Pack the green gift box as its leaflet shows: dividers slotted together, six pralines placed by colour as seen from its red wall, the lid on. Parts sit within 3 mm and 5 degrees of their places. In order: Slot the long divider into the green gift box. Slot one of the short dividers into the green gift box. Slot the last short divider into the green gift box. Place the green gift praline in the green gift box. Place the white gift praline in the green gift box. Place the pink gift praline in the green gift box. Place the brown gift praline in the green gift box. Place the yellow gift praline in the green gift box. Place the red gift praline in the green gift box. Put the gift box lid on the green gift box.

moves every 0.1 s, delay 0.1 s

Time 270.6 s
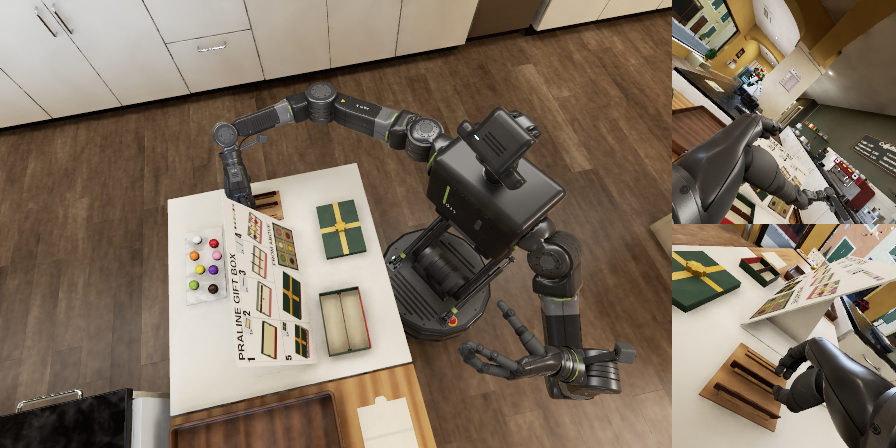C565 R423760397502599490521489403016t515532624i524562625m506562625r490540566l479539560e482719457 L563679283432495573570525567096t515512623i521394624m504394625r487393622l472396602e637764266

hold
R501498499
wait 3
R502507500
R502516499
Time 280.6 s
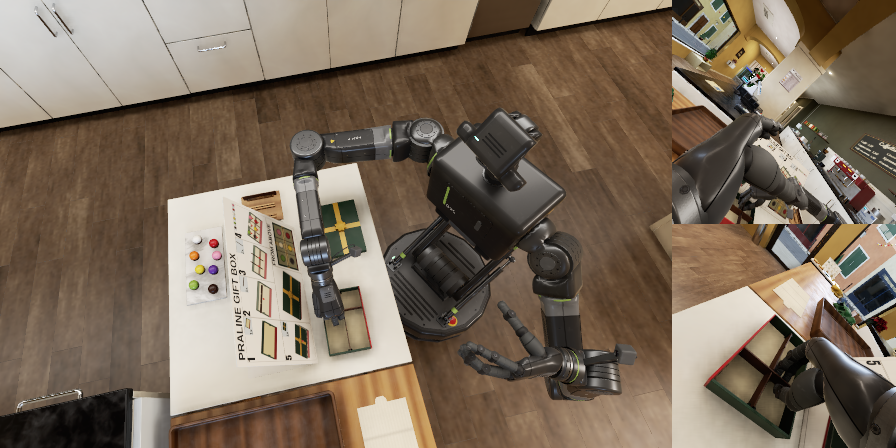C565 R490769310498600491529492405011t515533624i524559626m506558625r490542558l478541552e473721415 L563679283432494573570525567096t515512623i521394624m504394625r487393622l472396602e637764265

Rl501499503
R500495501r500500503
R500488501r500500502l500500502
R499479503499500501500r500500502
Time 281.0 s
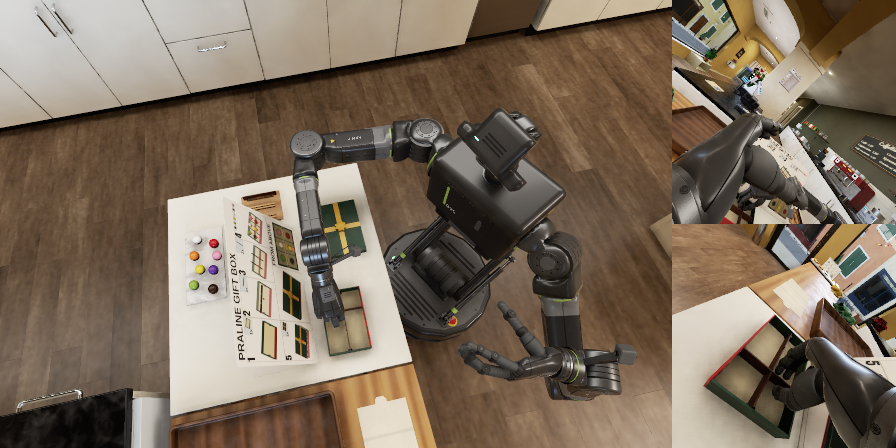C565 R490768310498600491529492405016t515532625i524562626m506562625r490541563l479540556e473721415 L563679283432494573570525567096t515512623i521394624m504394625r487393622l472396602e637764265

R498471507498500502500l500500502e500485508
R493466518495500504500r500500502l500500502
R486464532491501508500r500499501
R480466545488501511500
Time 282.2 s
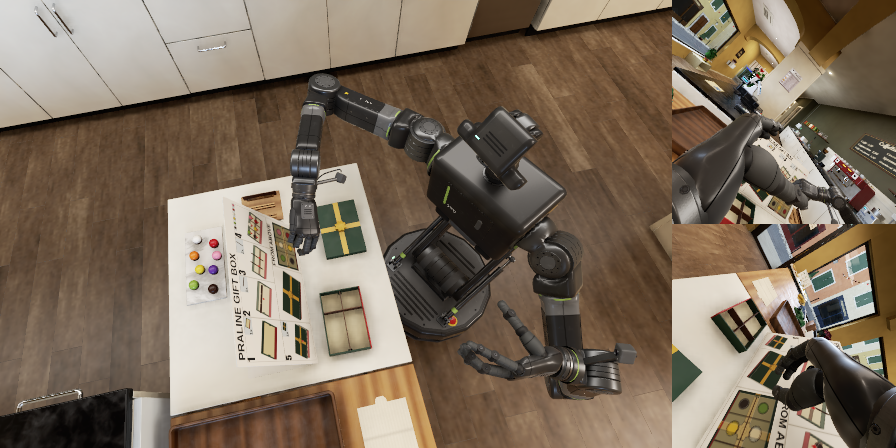C565 R468734351464589471530482406016t515532625i524562626m506562625r490540566l479539560e484712460 L563679283432495573570525567096t515512623i521394624m504394625r487393622l472396602e637764266

R471473548506503504500
R471474548506502503500
R469475550506502503500
R468478549506502503500
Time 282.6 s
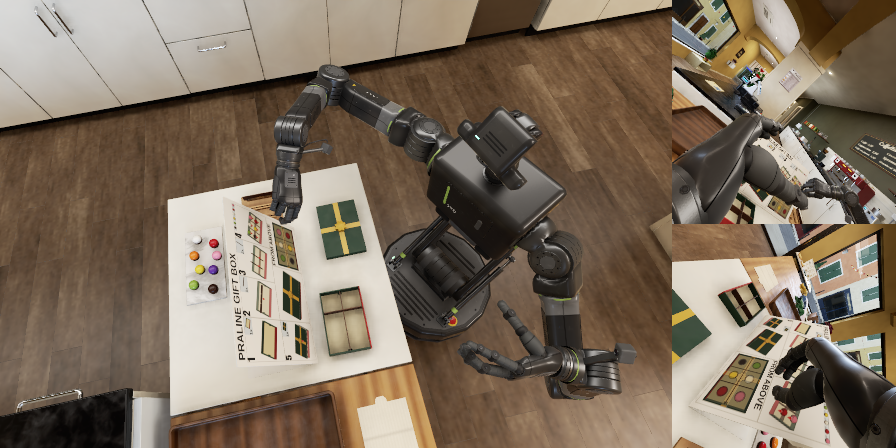C565 R456724369459588478528489404016t515532625i524562626m506562625r490540566l479539560e490712469 L563679283432494573570525567096t515512623i521394624m504394625r487393622l472396602e637764266

R467480549506503503500
R465484548506503502500
R462488547506503502500
R460500544506503500500
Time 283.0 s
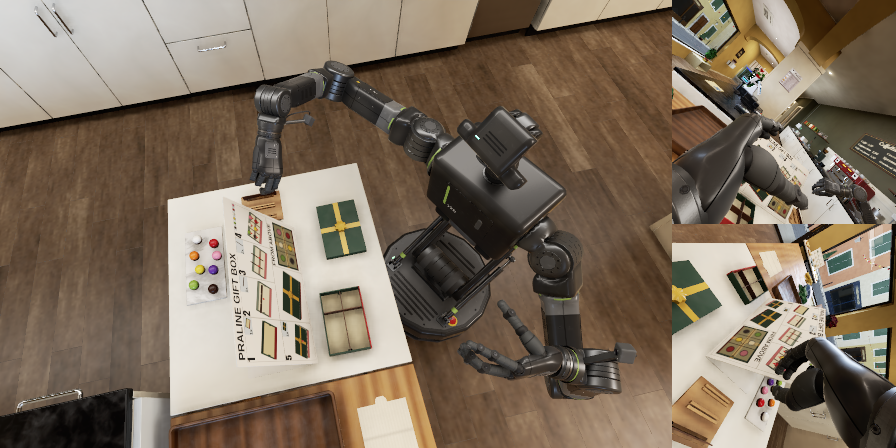C565 R443717388455588486525497403016t515532625i524562626m506562625r490540566l479539560e493712472 L563679283432495573570525567096t515512623i521394624m504394625r487393622l472396602e637764266

R460514540505503498500
R464531534504502494500e499502500
R471543526502502490500e498503499
R478552518501501485500e496504496
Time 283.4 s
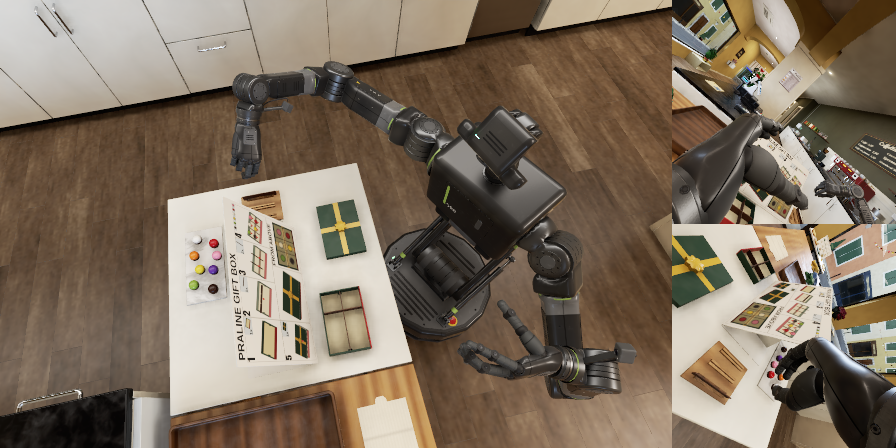C565 R428724403459591492522502402016t515532625i524562626m506562625r490540566l479539560e493712472 L563679283432495573570525567096t515512623i521394624m504394625r487393622l472396602e637764266

R483557511499501482500e491505490
R488556505498501480500
R492554502498501479500
R495547500498500481500
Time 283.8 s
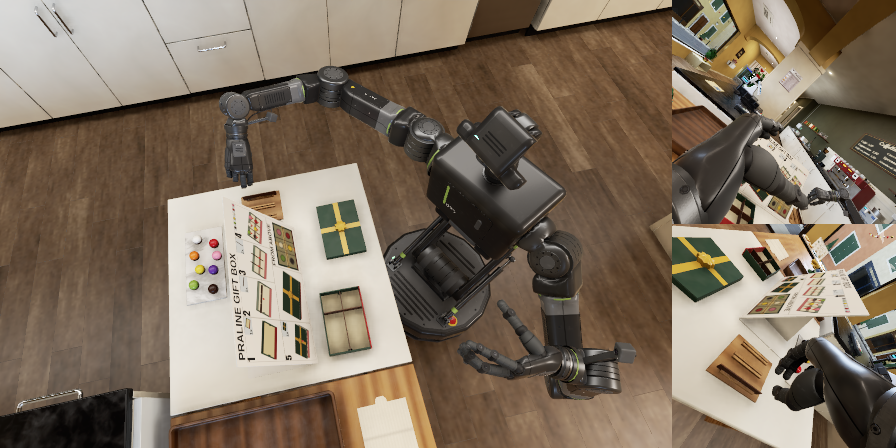C565 R423746407482598491520495402016t515532625i524562626m506562625r490540566l479539560e490714469 L563679283432495573570525567096t515512623i521394624m504394625r487393622l472396602e637764266

R497538500498500484500
R499525499499500490500
R500512500500500495500
hold
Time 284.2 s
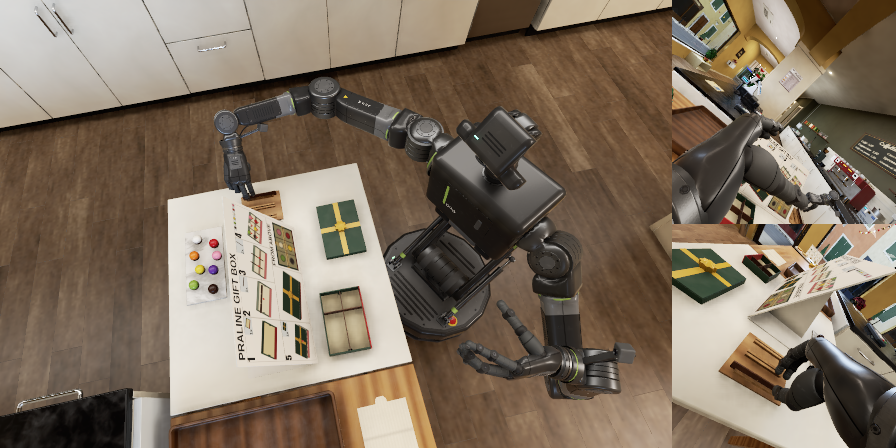C565 R422760407501599489519489402016t515532625i524562626m506562625r490540566l479539560e485718462 L563679283432495573570525567096t515512623i521394624m504394625r487393622l472396602e637764266

hold
hold
R501498499
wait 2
R501498499
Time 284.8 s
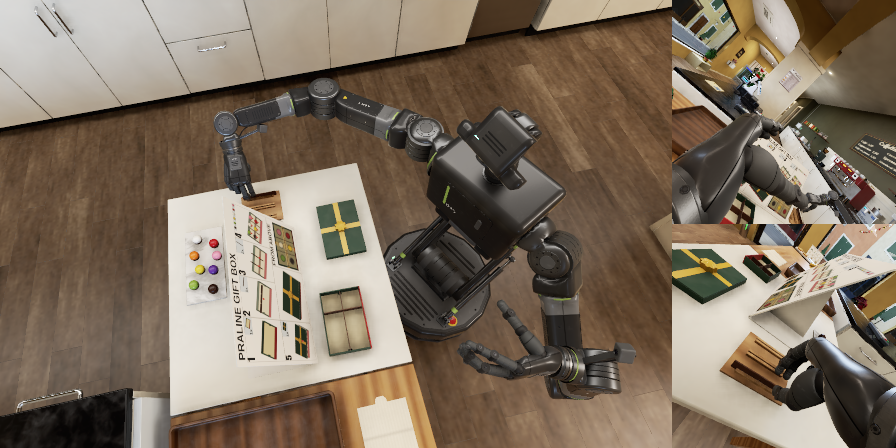C565 R422760407502599490519490402016t515532625i524562626m506562625r490540566l479539560e484718461 L563679283432495573570525567096t515512623i521394624m504394625r487393622l472396602e637764266

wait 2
R501507498t500499500i500501500m500501500
R501515498
R501520498
R501517499
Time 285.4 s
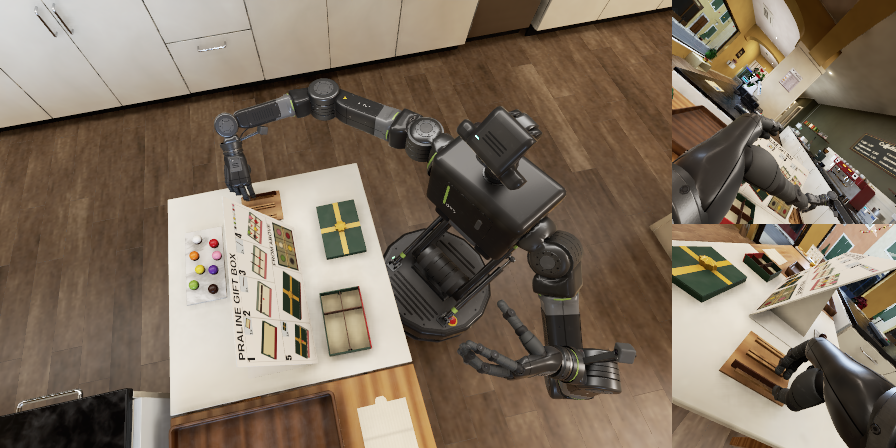C565 R422763406502599490519490402017t515531625i524563626m506563625r490540566l479539560e484719461 L563679283432495573570525567096t515512623i521394624m504394625r487393622l472396602e637764266

R501510499
hold
hold
hold
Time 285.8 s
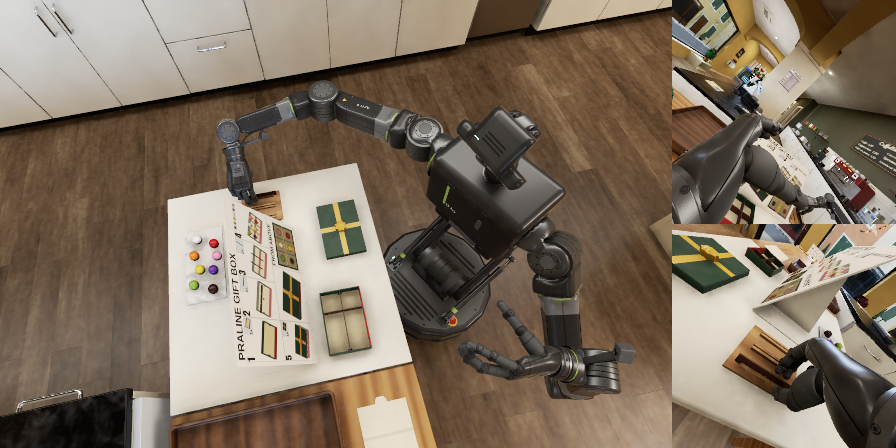C565 R422768406502599490519490402018t515531625i524563626m506563626r490540566l479539560e484720461 L563679283432495573570525567096t515512623i521394624m504394625r487393622l472396602e637764266

hold
hold
R501499501
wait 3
Rt500504500i500496500m500497500
Rt500506500i500494500m500495500
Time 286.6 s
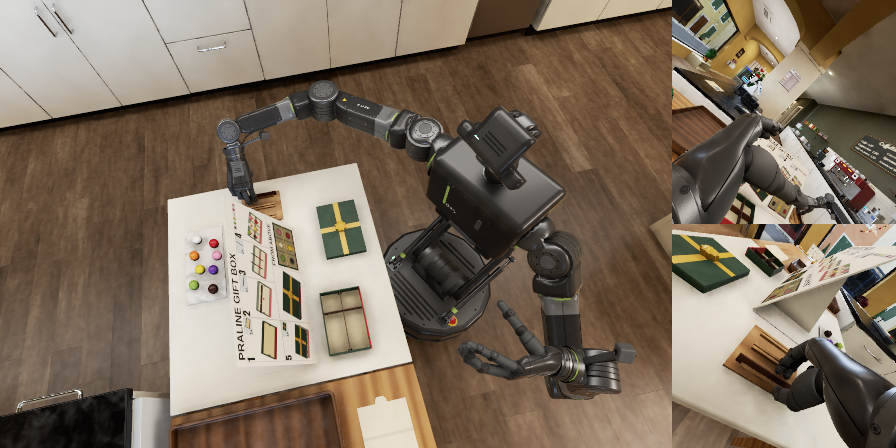C565 R422768406502599490519490402017t515531625i524563626m506563626r490540566l479539560e484720461 L563679283432495573570525567096t515512623i521394624m504394625r487393622l472396602e637764266

Rt500506500i500494500m500495500
Rt500506500i500493500m500494500
Rt500506500i500493500m500494500
Rt500506499i500494499m500494499
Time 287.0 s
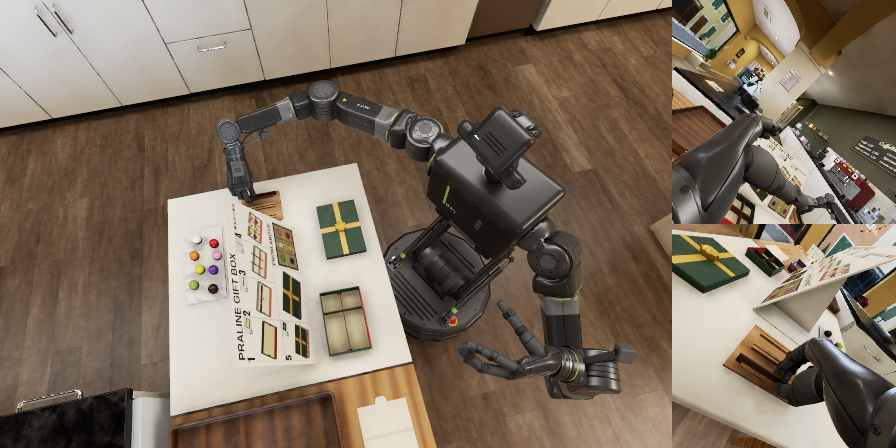C565 R422768406502599490519490402004t515538625i524555626m506556626r490540566l479539560e484720461 L563679283432495573570525567096t515512623i521394624m504394625r487393622l472396602e637764266

Rt500504499i499497499m500499499
Rt501508497i498496498m500498498r500501499l500500499
Rt501512496i498494498m500497498r500500497l500500497
R501495500m500496498l501500497
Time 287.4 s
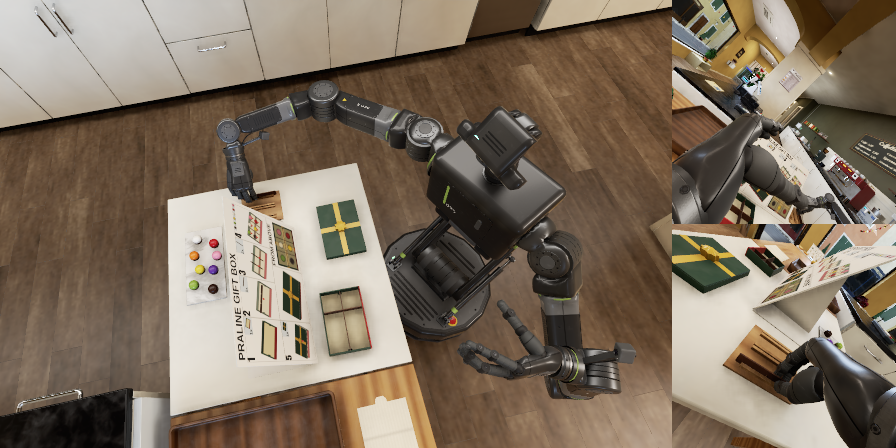C565 R422768406502599490519490402000t515540625i524553626m506554625r490540565l479539559e484720461 L563679283432495573570525567096t515512623i521394624m504394625r487393622l472396602e637764266

R501490500r500500497
R501484500r500500497l501501497
R501481500r500500497
R501479500
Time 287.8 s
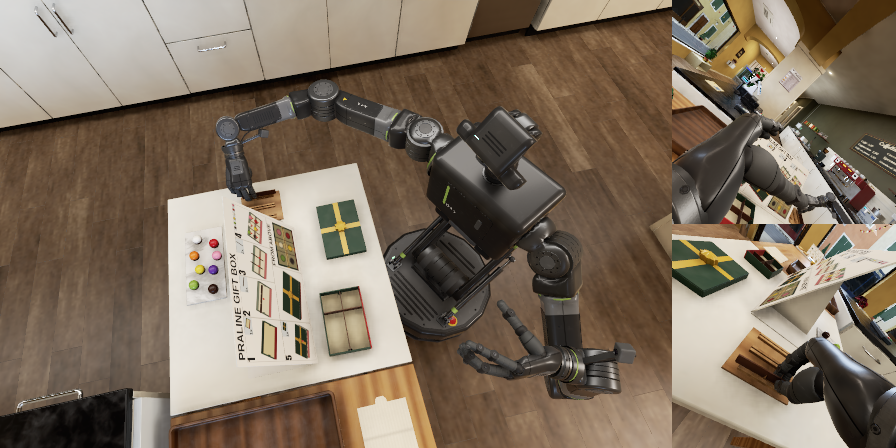C565 R422764406502599490519490402000t515541624i524553626m507554625r490540561l479539556e484720461 L563679283432495573570525567096t515512623i521394624m504394625r487393622l472396602e637764266

R501481500r500500497l500500498
R501487499
R501493499
Rr499501498l500501498
